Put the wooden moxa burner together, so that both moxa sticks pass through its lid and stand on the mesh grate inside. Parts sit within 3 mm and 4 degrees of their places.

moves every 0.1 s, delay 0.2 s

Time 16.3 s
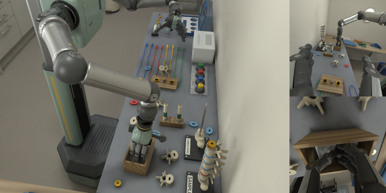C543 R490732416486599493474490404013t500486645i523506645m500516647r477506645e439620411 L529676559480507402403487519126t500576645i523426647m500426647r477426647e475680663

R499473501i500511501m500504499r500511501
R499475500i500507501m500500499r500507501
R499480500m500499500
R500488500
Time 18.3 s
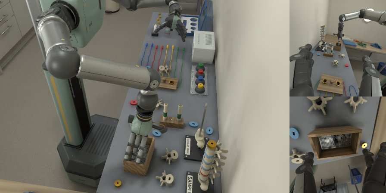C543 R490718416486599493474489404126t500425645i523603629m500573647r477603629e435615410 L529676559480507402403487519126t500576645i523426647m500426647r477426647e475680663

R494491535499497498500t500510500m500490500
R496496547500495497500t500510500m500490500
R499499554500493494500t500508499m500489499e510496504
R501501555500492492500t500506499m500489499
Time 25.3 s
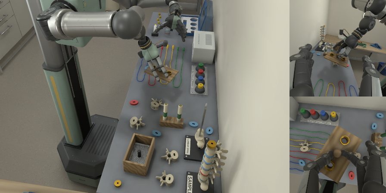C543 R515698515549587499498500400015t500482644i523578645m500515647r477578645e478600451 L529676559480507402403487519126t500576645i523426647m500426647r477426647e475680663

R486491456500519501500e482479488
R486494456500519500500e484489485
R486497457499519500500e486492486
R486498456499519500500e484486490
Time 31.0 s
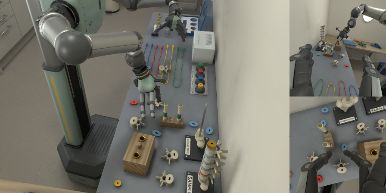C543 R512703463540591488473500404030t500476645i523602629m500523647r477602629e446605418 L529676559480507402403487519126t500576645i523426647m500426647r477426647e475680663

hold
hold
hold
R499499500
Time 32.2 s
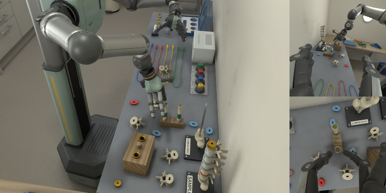C543 R518711466540591491477500403024t500478645i523602629m500520647r477602629e452610420 L529676559480507402403487519126t500576645i523426647m500426647r477426647e475680663

Rm500495500
Rt500504500m500495500
Rt500502499m500496498
Rt500507497i500497503m500489495r500497503
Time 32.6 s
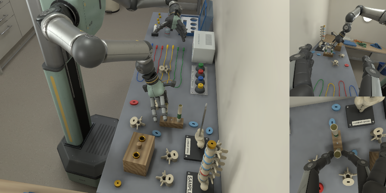C543 R519715466541591491477500403016t500482645i523602629m500516647r477602629e453612420 L529676559480507402403487519126t500576645i523426647m500426647r477426647e475680663

Rt500511495i500494505m500482491r500494505
Rt500512495i500494505m500481492r500494505
Ri500494505r500494505
Ri500494505r500494505
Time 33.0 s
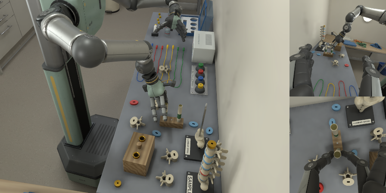C543 R519715466541591491477500403013t500484644i523599632m500514646r477599632e453612420 L529676559480507402403487519126t500576645i523426647m500426647r477426647e475680663

R499498500i500493505r500493505
R499496500i500493505r500493505
R499492500i500493504r500493504
R499487500i500493504r500493504
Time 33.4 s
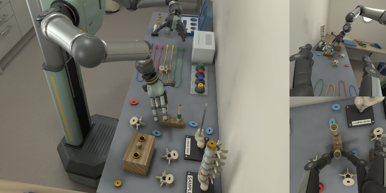C543 R519714466541591491477500403012t500484644i523592638m500514646r477592638e452611420 L529676559480507402403487519126t500576645i523426647m500426647r477426647e475680663

R499482500
R499478500i500494503r500494503
R500471498e493483500
R500461492i500495502r500496502e487478499
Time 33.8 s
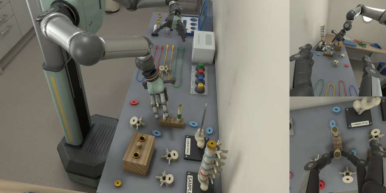C543 R519708466541591491477500403012t500484644i523585642m500514646r477584642e450608419 L529676559480507402403487519126t500576645i523426647m500426647r477426647e475680663

R498457482i500496502r500496502
R494461471500501500500
R489469462500502500500
R485476454500502500500
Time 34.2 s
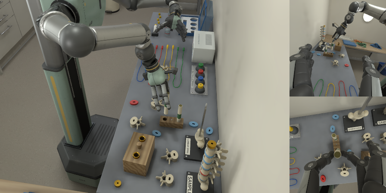C543 R519692461541591491477500403012t500484644i523579645m500514646r477579645e440600416 L529676559480507402403487519126t500576645i523426647m500426647r477426647e475680663

R483484451500502500500
R481489451500502500500e458513486
R479493451500502501500e460514489
R478496451499502500500e461518491
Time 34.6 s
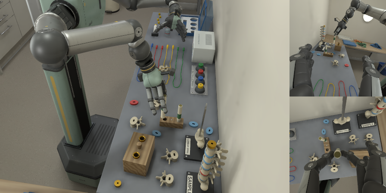C543 R513683441541591490474500403012t500484644i523578645m500514646r477578645e420604409 L529676559480507402403487519126t500576645i523426647m500426647r477426647e475680663

R476499453499502500500
R474501454500502500500
R472505458500502500500
R469509464499502500500
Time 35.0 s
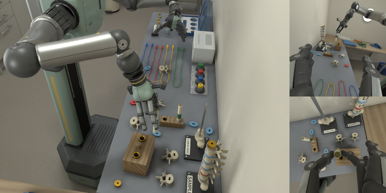C543 R503681419540591489472500404012t500484644i523578645m500514646r477578645e402614405 L529676559480507402403487519126t500576645i523426647m500426647r477426647e475680663

R471511476
R474512489
R482510497
R492504501
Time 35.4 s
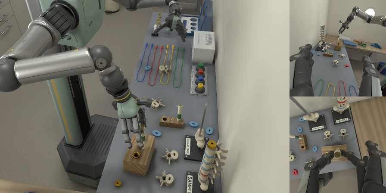C543 R490686405540591487470500405012t500484644i523578645m500514646r477578645e388626406 L529676558480507402403487519126t500576645i523426647m500426647r477426647e475680663

R498500501
hold
hold
hold
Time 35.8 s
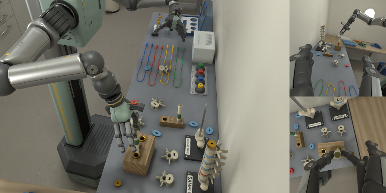C543 R487688405540591487470500405012t500484644i523578645m500514646r477578645e386628406 L529676559480507402403487519126t500576645i523426647m500426647r477426647e476680663

hold
R499499502
hold
hold
hold
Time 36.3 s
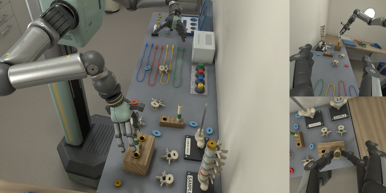C543 R487688405540591487470500405012t500484644i523578645m500514646r477578645e386628406 L529676559480507402403487519126t500576645i523426647m500426647r477426647e475680663

R498505499
R497511498499501501500
R497509499
R499504500
R499504501
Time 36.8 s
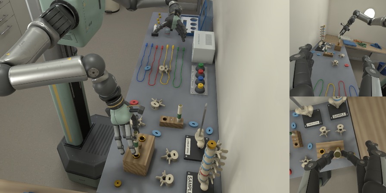C543 R487691404539591486469499405012t500484644i523578645m500514646r477578645e386628406 L529676559480507402403487519126t500576645i523426647m500426647r477426647e475680663

R499506501
R499511501
R499517500
R499523500
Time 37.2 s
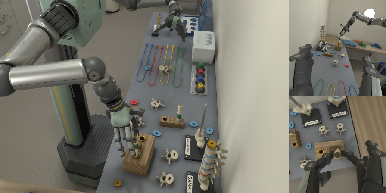C543 R487695404539591486469499405012t500484644i523578645m500514646r477578645e386629406 L529676559480507402403487519126t500576645i523426647m500426647r477426647e475680663

R499526501
R499525501
R499521501
R499513501
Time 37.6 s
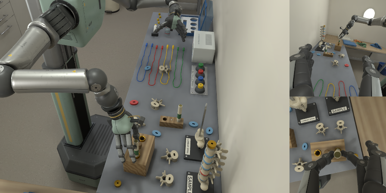C543 R487706404539591486469499405012t500484644i523578645m500514646r477578645e386629406 L529676559480507402403487519126t500576645i523426647m500426647r477426647e475680663

R499508501
hold
hold
hold
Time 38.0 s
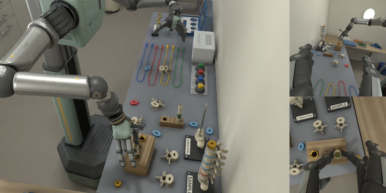C543 R487711404539591486469499405012t500484644i523578645m500514646r477578645e387629406 L529676559480507402403487519126t500576645i523426647m500426647r477426647e475680663

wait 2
Rt500509497m500486495
R499498501t500503499m500495498
Rt500499500m500501500
hold
R499499500t500499500
Rt500499500m500500499
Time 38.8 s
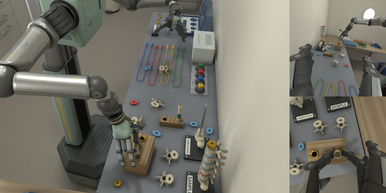C543 R487710404539591486469499405015t500483644i523578645m500516647r477578645e386630406 L529676559480507402403487519126t500576645i523426647m500426647r477426647e476680663

Rt500497500m500502500
R499497501t500493500i500508496m500507500r500508496
R496490502t500493500i500514492r500514492
R492483504t500496500i500516491r500517489
